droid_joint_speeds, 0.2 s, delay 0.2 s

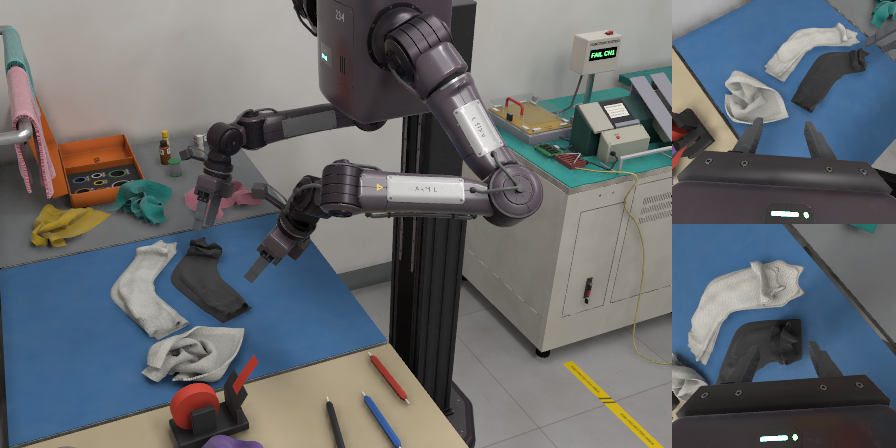R joints -25 -6 8 115 -26 -67 54, 390 -193 858, 37 14 -92, -57 -75 -34, 70. L joints -23 44 4 128 -61 -30 50, 380 193 964, 41 -41 -81, -71 -71 0, 59. Torso joints 853. Base. Camera 734 1334 1744, -36 -79 -50, -91 41 -1

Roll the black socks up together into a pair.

[0.03, 0.09, -0.07, -0.23, 0.14, 0.20, -0.05, 0.40, 0.00, 0.00, 0.00, 0.00, 0.00, 0.00, 0.00, 0.46, 0.000, 0.000, 0.000, 0.00]
